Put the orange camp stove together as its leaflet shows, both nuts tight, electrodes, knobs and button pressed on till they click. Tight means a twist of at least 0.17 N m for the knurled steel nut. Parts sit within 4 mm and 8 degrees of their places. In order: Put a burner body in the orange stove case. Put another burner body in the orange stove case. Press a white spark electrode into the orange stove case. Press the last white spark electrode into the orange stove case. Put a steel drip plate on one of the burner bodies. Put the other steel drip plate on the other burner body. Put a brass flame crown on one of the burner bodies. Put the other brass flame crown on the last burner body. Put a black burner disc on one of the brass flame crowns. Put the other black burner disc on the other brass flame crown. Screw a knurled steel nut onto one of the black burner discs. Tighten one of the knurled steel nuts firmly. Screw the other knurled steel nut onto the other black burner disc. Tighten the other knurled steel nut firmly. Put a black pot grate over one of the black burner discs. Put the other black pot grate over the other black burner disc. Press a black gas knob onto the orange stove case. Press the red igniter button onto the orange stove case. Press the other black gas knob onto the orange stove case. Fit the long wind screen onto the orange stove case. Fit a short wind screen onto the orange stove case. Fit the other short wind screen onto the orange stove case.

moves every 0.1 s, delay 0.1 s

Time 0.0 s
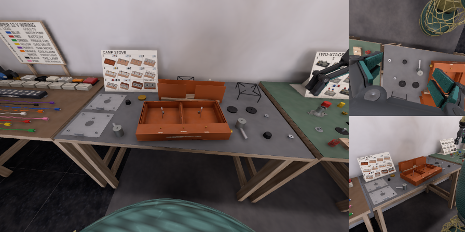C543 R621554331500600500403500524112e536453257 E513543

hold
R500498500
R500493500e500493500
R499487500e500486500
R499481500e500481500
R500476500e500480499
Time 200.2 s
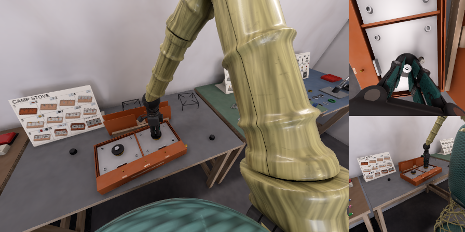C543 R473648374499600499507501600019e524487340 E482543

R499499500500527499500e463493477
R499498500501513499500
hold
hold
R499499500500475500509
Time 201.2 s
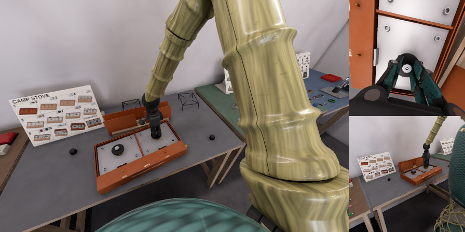C543 R473648374500600500453500588028e524486339 E482543

R500500500500443500500e539517523
R500500500500443500500
R500500500500443500500e538521522
R500500499500444500500
R500500499500444500500e533524519
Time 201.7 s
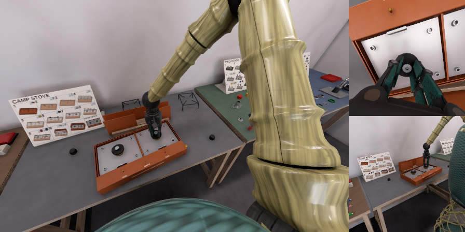C543 R473648374500600500400500498028e545496351 E482543

R500500500500443500500e531525518
R500501500500444500500e527524516
R499500500500446500500e523523513
R499500499500446500500e521522511
R500500499500446500500e519521510
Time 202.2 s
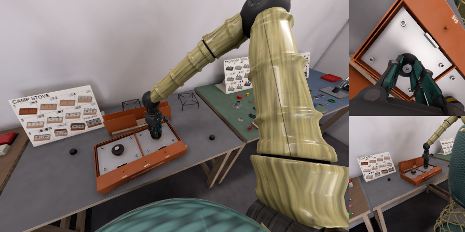C543 R473647374500600500453499412028e561508360 E482543

R500500500501447500500e517519509
R500500500501448500500
R500500500500448500500e513517507
R499500499500448500500e513518507
R500501500500449500500
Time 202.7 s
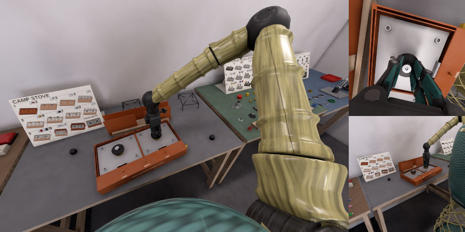C543 R473648374500600500550500413028e570519365 E482543

R500500500500449500500e510515505
R499499500500448500500
R500500499500448499500e508514505
R499500499500448500500
R500501500500448500500e509513504
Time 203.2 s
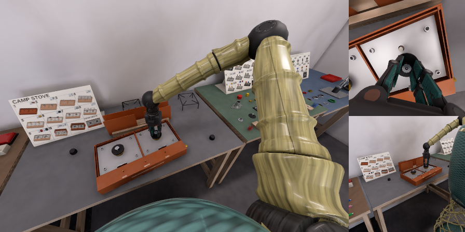C543 R473648374500600500600500494028e575527368 E482543

R500500500500449500500
R500500499500448500500e507512503
R499500500500448500500
R500500500500454500500e506510502
R500500500500464500500
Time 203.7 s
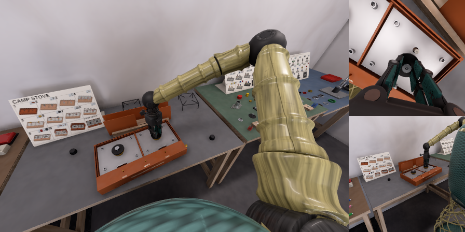C543 R473648374500600500560500580028e579533369 E482543

R500500499500478500500
R499499500500491500500
hold
hold
R500500499500504500488
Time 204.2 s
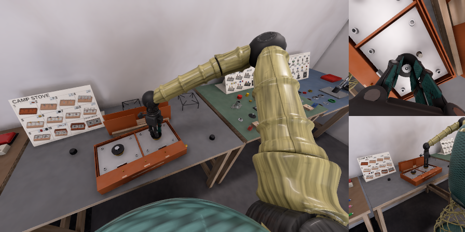C543 R473647374500600500536500593028e580534370 E482543

R500500499500521500500e500498500
R500500500500540500500
R500500500500549500500e495492498
R500500500500550500500
R500500500500550500500e494490497
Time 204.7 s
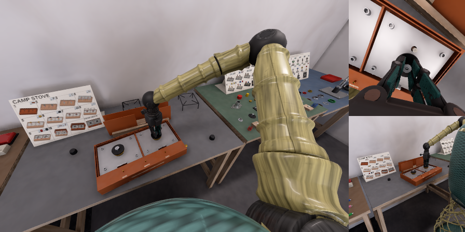C543 R473648374500600499583501556018e579532369 E482543

R500500500500550500500e494490497
R500500500500551500500e493489497
R500500500500552500500e492488497
R500500500500552499500
R500500500500552499500e490487496
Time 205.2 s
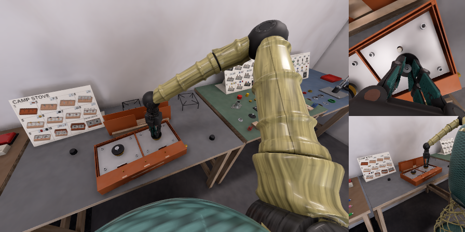C543 R473648374499600500593501463018e575526368 E482543

R500500500500552500500
R501500500500552500500e489485494
R501500500500552500500e488484494
R500500500500552499500e487484494
R500500500500553499500
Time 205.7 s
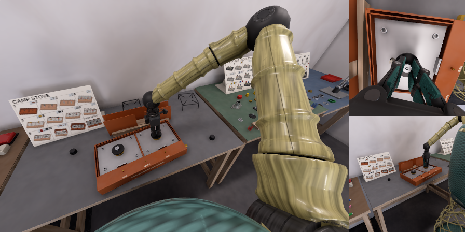C543 R473648374499600500520500402018e570518365 E482543

R500500500500553500500e483481491
R500500500500553500500
R500500500500553500500e480480490
R500500500500554499500
R500500500500555499500e475478487
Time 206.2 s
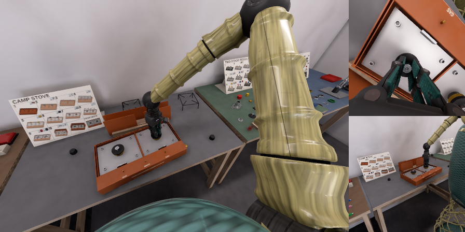C543 R473648374499600500427499431018e560508360 E482543

R500500500500555500500
R500500500500555500500e471478483
R500500500500555500500
R500500500500555499500e465478480
R500499500500555499500
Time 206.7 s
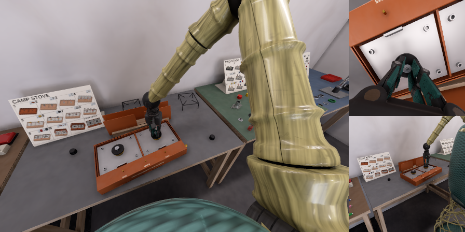C543 R473648374499600500404499529018e545496352 E482543

R500499500500555500500e463482479
R500499500500554500500
R500499500500554499500e463486478
R500499500500553499500
R500499500501541499500e473492483
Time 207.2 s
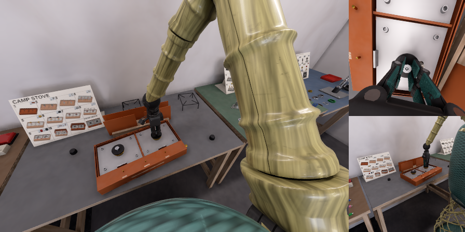C543 R473648374499600499477501597018e526487341 E482543

R500499500501526499500
R500499500500519500500
R500499500500518500500
R500499500500518500500
R500499500500518500500
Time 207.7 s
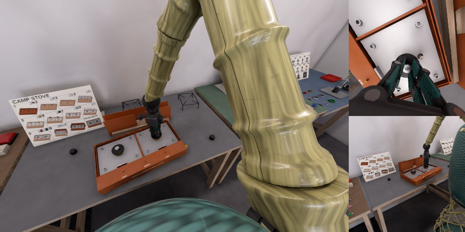C543 R473648374499600500525501597018e516485335 E482543

R500499500500521499500e479497486
R500499500500524499500e471497482
R499499500501517500500
hold
hold
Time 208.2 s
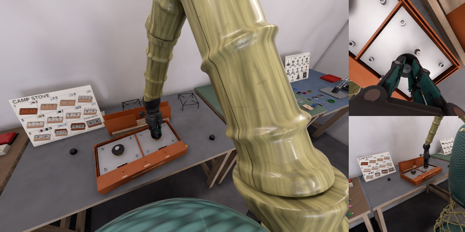C543 R473648374499600500557500582018e507484330 E482543

hold
hold
R500499500500476500509
R500499500500453500500
R500499500500445500500e530504518
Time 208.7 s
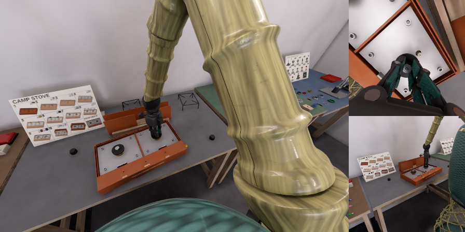C543 R473648374500600500535500594025e509484330 E482543

R500500500500445500500e532506520
R500500499500445500500e533508521
R500500499500445500500e534510521
R500501500500446500500e535512522
R500500501501446500500e536515522
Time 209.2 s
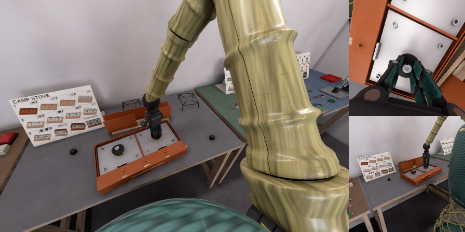C543 R473648374500600500436500577027e526487341 E482543

R500500500501445500500
R500500499500446500500e536519521
R500500499500446499500
R500500500500445500500e534523520
R499500500500445500500e534525519
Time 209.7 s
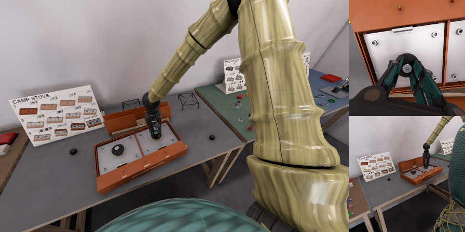C543 R473648374500600500401500483027e545496352 E482543

R500500500500445500500
R500500500500446500500e526523514
R499500499500446500500
R500501500500446500500e521522512
R500501500500447500500e519521511
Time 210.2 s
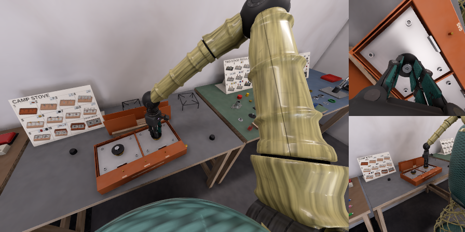C543 R473648374500600500466499406027e561508360 E482543

R500500500500448500500e517519509
R499500499501448500500e515518508
R500500499501448500500
R500500500500448500500e512516506
R500500499500448500500
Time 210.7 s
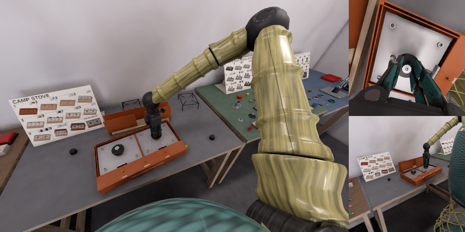C543 R473648374500600500561500420027e570519365 E482543

R500500500500448500500e510516505
R499500500500448500500
R500500499500448499500e509515505
R499499499500448500500
R500501500500449500500e508513504
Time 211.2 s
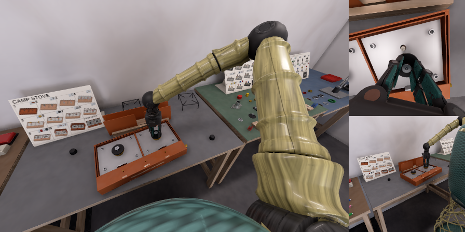C543 R473648374500600500600500508027e575527368 E482543

R500500500500450500500
R500500500500450500500e506512503
R499500500500452500500
R500500500500461500500
R500500499500472500500e504506501
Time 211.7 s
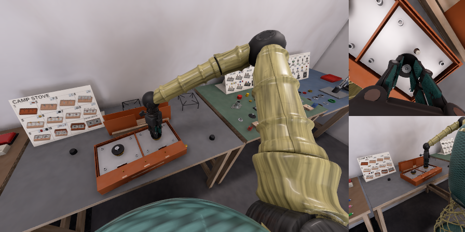C543 R473648374500600500554500584027e579533369 E482543

R500500499500485500500
hold
hold
hold
R499500500500522500489
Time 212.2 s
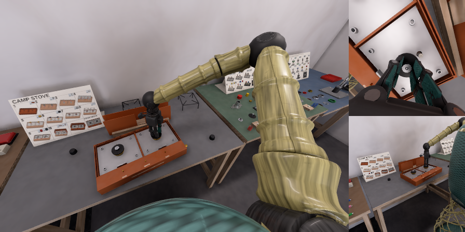C543 R473648374500600500536500593027e580534370 E482543

R500500500500543500500e496492498
R500499499500549500500
R500499500500550500500e495491498
R500499500500550500500
R500499500500550500500e494489497
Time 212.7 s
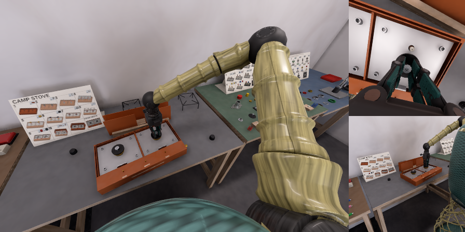C543 R473648374499600499592501539019e577531369 E482543

R500499500500551500500
R500499500500551500500e492487496
R500499500500552499500e491488496
R500499500500552499500
R500499500500552500500e489485495
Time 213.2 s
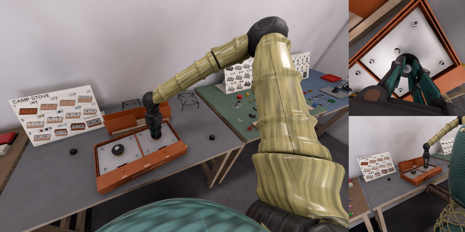C543 R473648374500600499584500446019e573524367 E482543

R500499500500552500500e480473490
R500499500500553500500
R500499500500554499500
R500499500500555499500
R500499500500555499500
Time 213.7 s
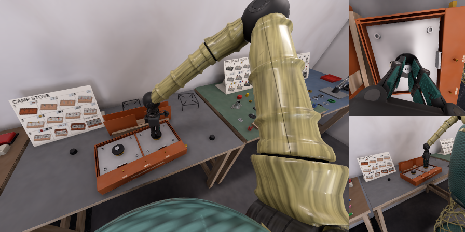C543 R473649374499600499498499400019e563512362 E482543

R500499500500554500500e474477485
R500499500501554500500e474478485
R500499500500555499500
R500499500500555499500e467477482
R500499500500555499500
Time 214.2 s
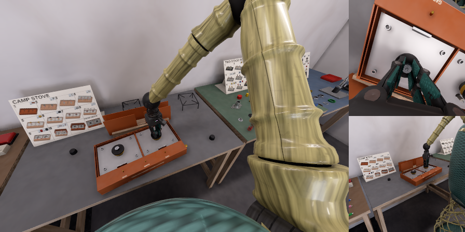C543 R473649374499600499413499451019e548499354 E482543

R500499500500555500500
R500499500500555500500e464482478
R500499500500555499500
R500499500500555499500e463486477
R500499500501554499500
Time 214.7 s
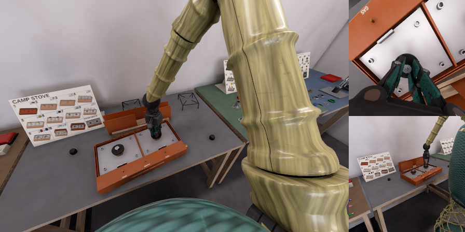C543 R473649374499600499415500552019e529489343 E482543

R500499500500554500500e465490479
R500499500500555500500e468493480
R500499500500555499500
R500499500500554499500e467496479
R499499500500552499500
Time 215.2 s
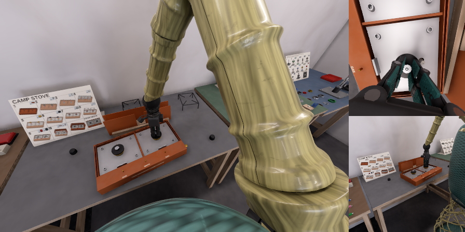C543 R473649374499600499503501600019e511484332 E482543

R499499500501542499500e476498484
R499499500501529500500
R500499500500514500500
R500499500500504500500
hold
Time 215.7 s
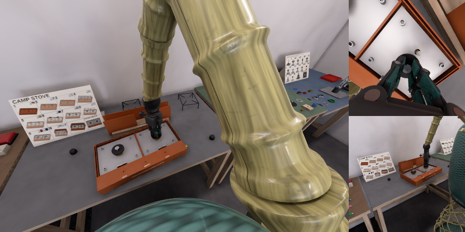C543 R473649374499600500557501582018e501484326 E482543

hold
R499499500500478500509
R500499500500456499500
R500499500500448500500
R500500499500448500500
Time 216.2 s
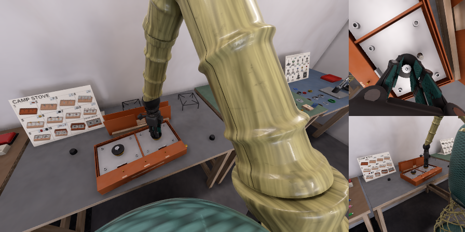C543 R473649374500600500518500598028e505484329 E482543

R500500499500448500500e530504518
R500500500500448500500
R500500500500449500500e532507520
R500500500500449500500
R500500500500449500500e534511520
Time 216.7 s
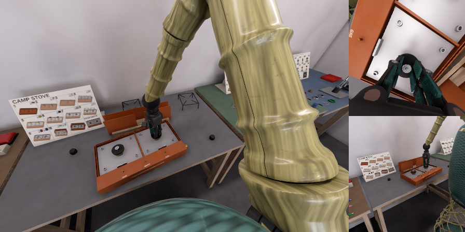C543 R473649374500600500427500569028e521486338 E482543

R500500500500449500500
R500500499500449500500e534515521
R500500500500449500500
R500500500500448500500e534519520
R499500500500448500500
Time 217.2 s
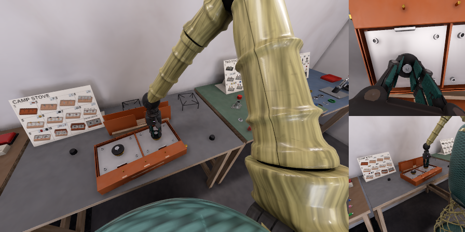C543 R473649374500600500403500477028e540494349 E482543

R500500499500449500500e531521517
R500500499500451500500
R500500500500460500500e522517512
R500500500500471500500
R499501499500485500500
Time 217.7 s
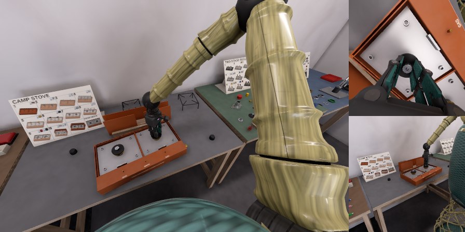C543 R473648374500600500455500411028e555504358 E482543

R499500499
hold
R500499500500500500500
hold
hold
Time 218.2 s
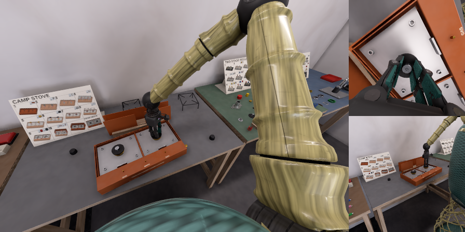C543 R473648374500600500463500407028e557506359 E482543

R499500499500524500489e490492495
R499500499500548500500
R499500500500555500500e471477484
R500499500500556500500
R500499500500556500500e467479481
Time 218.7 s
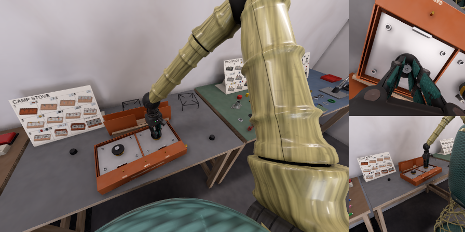C543 R473649374499600500413499451019e549499355 E482543

R500499500500556500500
R500499500500556500500e464482478
R500500500500495500500
hold
hold
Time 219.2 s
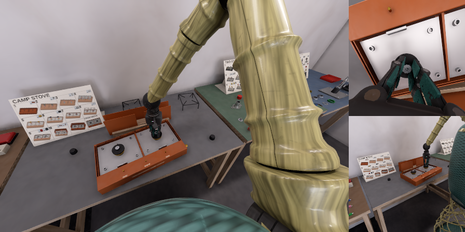C543 R473649374500600500400500501019e537492347 E482543

hold
hold
R499500499500503500490
R500500499500508500500
R500500499500510500500
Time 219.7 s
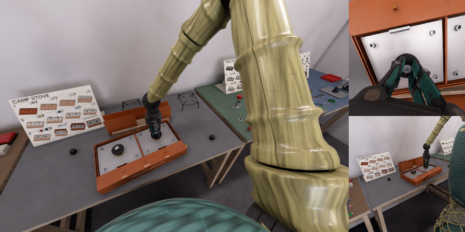C543 R473649374499600500400499502019e537492348 E482543

R500500500500509500500
R500500500500510500500e496498499
R500500500500510500500
R500500500500508500500
R500500500500506500500
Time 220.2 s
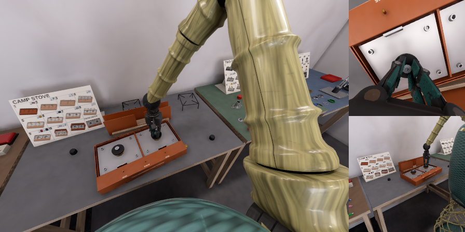C543 R473649374499600500402499520018e535491347 E482543

hold
hold
R500500500500504500500
R500500500500507500500
R500500500500508500500
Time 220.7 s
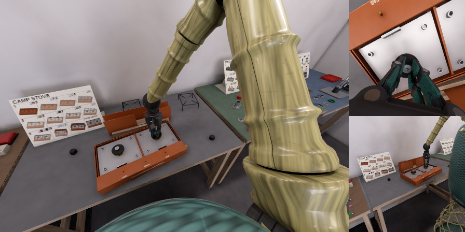C543 R473649374499600500404499526018e533491346 E482543

R500500500500508500500
R500500500500507500500
R499500500500505500500
hold
hold
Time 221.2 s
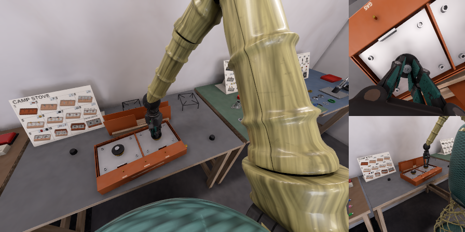C543 R473649374499600500407499536018e531490344 E482543

R500500500500501500514
R500500500500501500512
hold
hold
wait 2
R501493501
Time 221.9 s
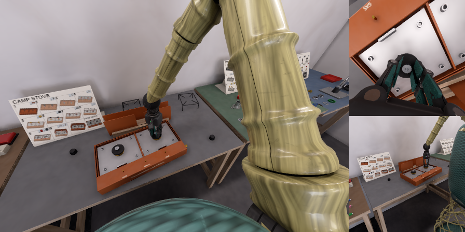C543 R473649374499600500407499537030e531489344 E482543

R504486505
R513480515500501500500e528496500
R523478528499501500503
R531481540499501500503
R535486546500502500494
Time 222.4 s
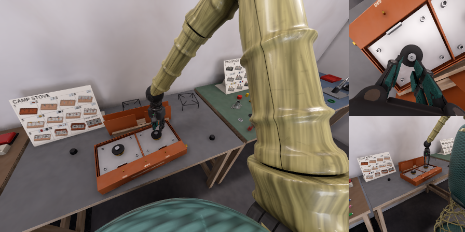C543 R479641381499600500407499538033e542487344 E482543

R535490549e537511511
R534493550500501499496e535515513
R535496552500502499500e529518513
R534499552e524519513
R532500553501502499500e520521514
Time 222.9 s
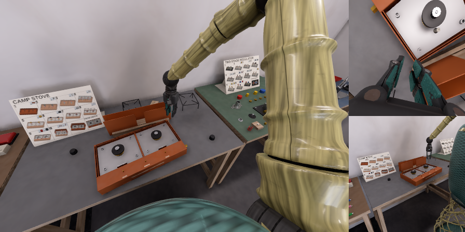C543 R498636408499600499409500541025e562495350 E482543

R530502553501502499497
R529504554
R528505555501501500500
R527506555501502500500e508531518
R525506555501502500500e505534519
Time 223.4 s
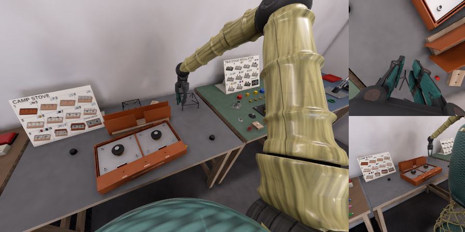C543 R515637437499600499410500543022e571508359 E482543

R524508556501502500500e499536519
R523510557e494539520
R521512557502501499500e490543521
R520513555502502499500
R516515549
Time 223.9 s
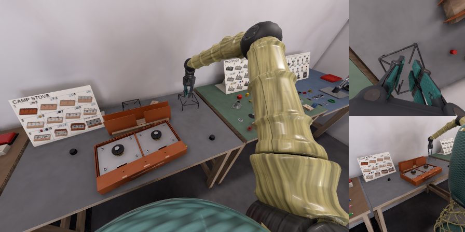C543 R529642468500600499411500546022e571530370 E482543

R512516541501501500500
R506515527
R502513515
R499507506
R499503501
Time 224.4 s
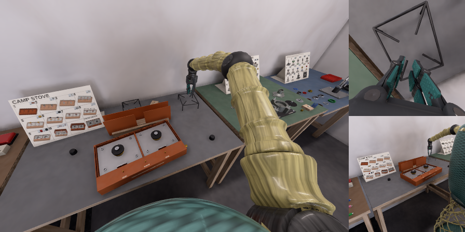C543 R536650487499600499412500548022e562552377 E482543

hold
hold
hold
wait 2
R498499499
hold
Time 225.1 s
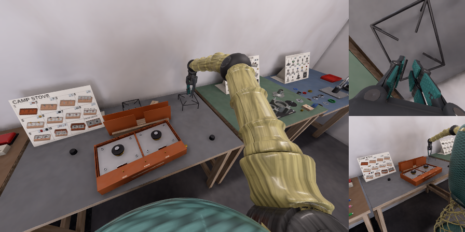C543 R536651488500600500412500548022e562553377 E482543

hold
hold
R501502500
R502506500500501500500
R503512499
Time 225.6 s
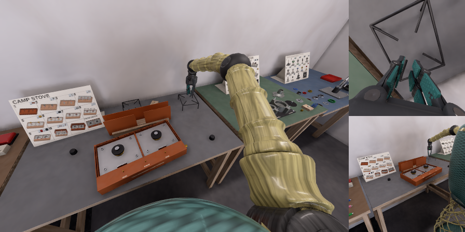C543 R536652488500600500412500548022e562553378 E482543

R502515499
R501514500
R500509500
R500504499
R500500499
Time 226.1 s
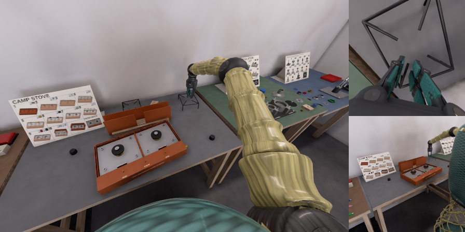C543 R537659488500600499412500548022e562557378 E482543

hold
R500499500501500499478
hold
R499499500500500500500
hold
